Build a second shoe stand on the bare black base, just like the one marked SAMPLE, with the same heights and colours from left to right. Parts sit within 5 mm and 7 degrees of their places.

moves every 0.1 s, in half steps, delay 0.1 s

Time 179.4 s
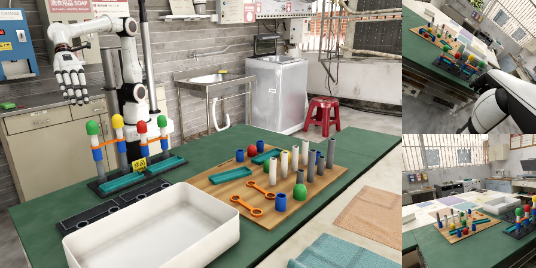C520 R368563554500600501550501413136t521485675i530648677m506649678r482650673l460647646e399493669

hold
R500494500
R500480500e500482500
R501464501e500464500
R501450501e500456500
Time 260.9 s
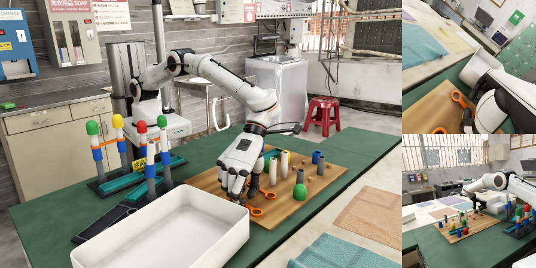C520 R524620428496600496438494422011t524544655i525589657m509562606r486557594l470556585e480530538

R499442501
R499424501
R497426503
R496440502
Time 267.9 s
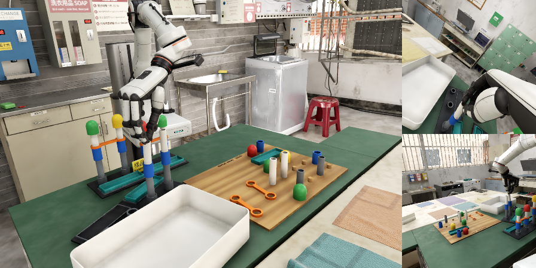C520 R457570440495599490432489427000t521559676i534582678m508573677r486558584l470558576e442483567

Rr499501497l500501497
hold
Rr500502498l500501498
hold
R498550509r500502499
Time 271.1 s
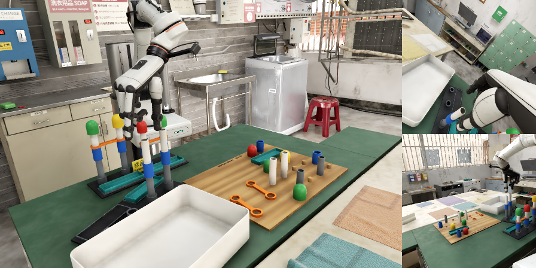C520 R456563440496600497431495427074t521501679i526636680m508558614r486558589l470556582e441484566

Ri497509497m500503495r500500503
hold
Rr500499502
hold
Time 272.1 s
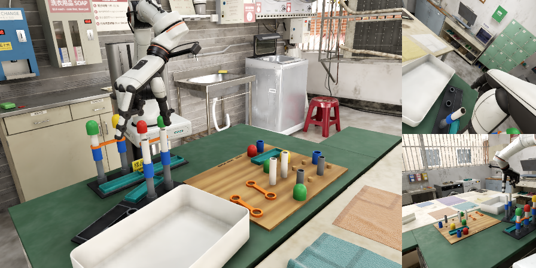C520 R460563440496600497431495427096t521488676i522647677m508562605r486557593l470555584e443485564

R576546488499498501500t500514500i500485501
R577560487497496500500t500511500i500488500
R575560490499496499500t500512500i500489500
R570556491499496499500t500515500i500488500
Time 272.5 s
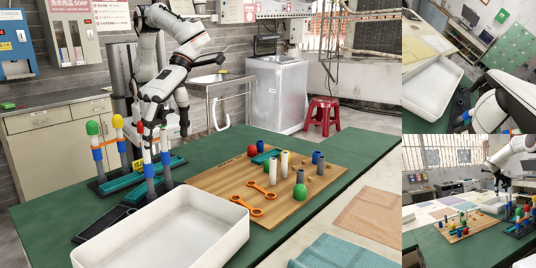C520 R476574437495600496433494426068t522506677i521630678m508562605r486557593l470555584e452491557

R569558490t500513498i500488500
R567556489499496499500t500510494i500488498
R566554490t500508488i500488490
R565552492499496499500t501507485i502488482
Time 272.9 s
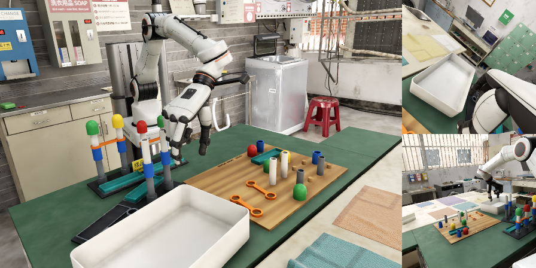C520 R491587434495600496435494424042t522524672i521612676m508562605r486557593l470555584e460499550

R560550490t500503492i502490482
R560548490t501506491i502490490
R558548490499496499500t502510494i501490497
R556548492t502511495i501494499
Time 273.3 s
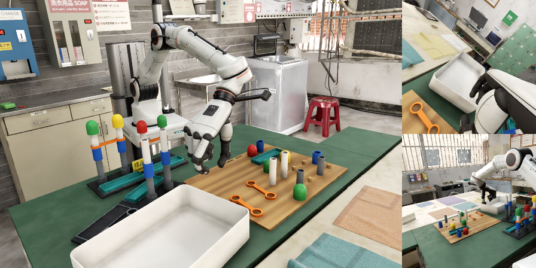C520 R505598431495600496436494423026t523532658i524597657m508562605r486557593l470555584e469509544

R553546492i501494500
R548544492499498499500t500504500
R544544494t500502500i500497500
R535542494
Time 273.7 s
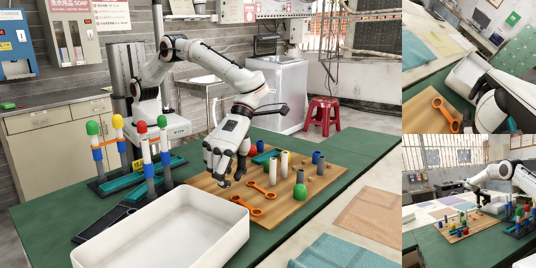C520 R517609429495600496437493422013t524541655i525590657m508562605r486557593l470555584e476521540

R531538496t500498499i500498499
R521530498t500502498i500495498m500500498r500500498l501500498
R513524498t500499500i500499500m501500500r500500501l501500500
R507520498t500504500i500497499m500500499r500500499l500500499
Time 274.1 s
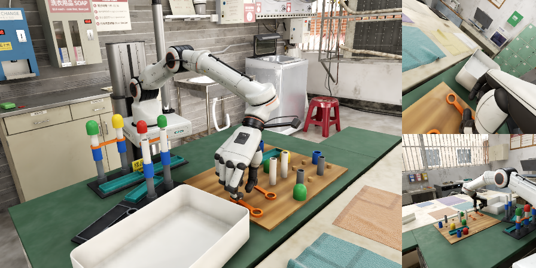C520 R523617428495600496437493422011t524542654i525588656m509562604r486557592l470555583e480529538

R506518500t500501501i500502501m500500502r500500501l500500501
R501512501500498500500
hold
hold
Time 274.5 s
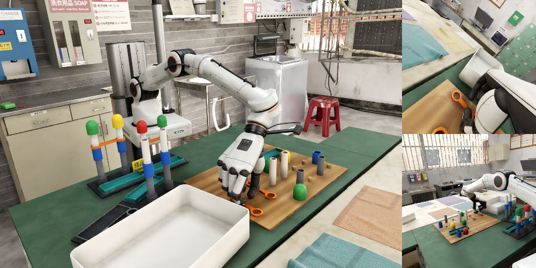C520 R524621428495600495438493422011t524544655i525590657m509562605r486557593l470555584e480530538

R499520501
R499540501
R499532501
hold
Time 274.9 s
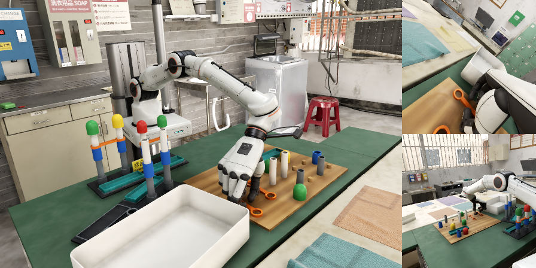C520 R524625428495600495438493422010t524544654i525590657m509562606r486557593l470555584e481533537

hold
Rt501502501i500497500
Rt500507501i500495500
Rt500510501i500495500
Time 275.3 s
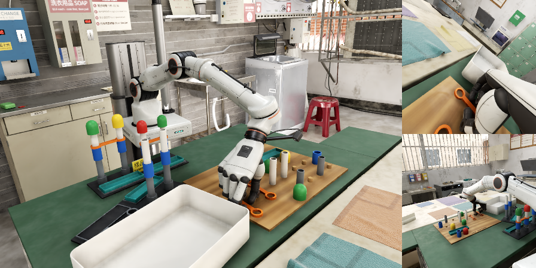C520 R525625428495600495438493422008t524546654i525588657m509562606r486557593l470555584e481533537

Ri501495500
Rt501501500i501495500
R496506502t501496499i500498498
Rt501500498i500496497m500500496r500500497l500501497
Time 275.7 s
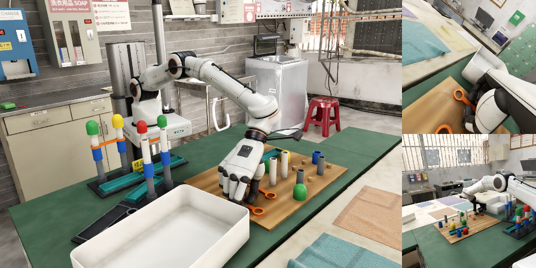C520 R524625428495600495438493422001t524550654i526584657m509562606r486557593l470555584e481533537

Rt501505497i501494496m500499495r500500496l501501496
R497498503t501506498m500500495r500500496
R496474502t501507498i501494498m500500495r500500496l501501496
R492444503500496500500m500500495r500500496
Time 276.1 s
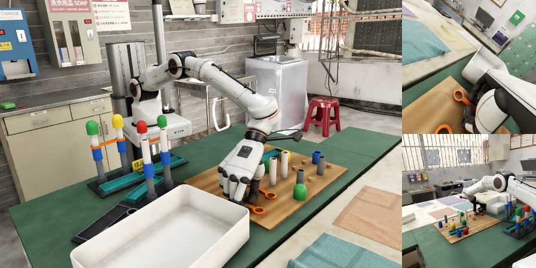C520 R524624428495600496438493422000t524551653i526582655m509562599r486557588l470556580e481532537

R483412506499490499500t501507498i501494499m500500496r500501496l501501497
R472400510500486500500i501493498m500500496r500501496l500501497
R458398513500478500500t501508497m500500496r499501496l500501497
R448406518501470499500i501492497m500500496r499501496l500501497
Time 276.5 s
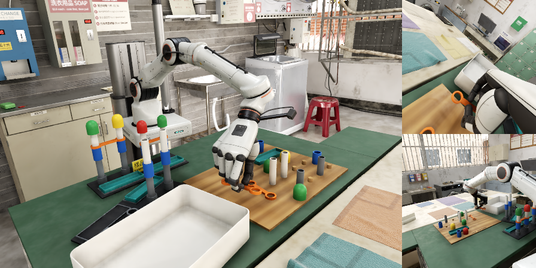C520 R519605430496600494447493415000t524551654i526581656m509561593r486558583l470558575e473514543

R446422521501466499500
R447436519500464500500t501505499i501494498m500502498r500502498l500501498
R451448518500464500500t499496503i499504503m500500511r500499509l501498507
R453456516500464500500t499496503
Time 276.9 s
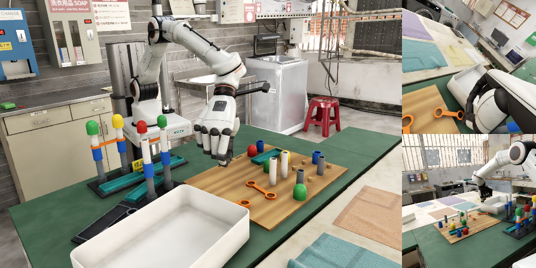C520 R509590434498600494472493404000t525557652i527576655m509562593r486559583l469558575e460496554

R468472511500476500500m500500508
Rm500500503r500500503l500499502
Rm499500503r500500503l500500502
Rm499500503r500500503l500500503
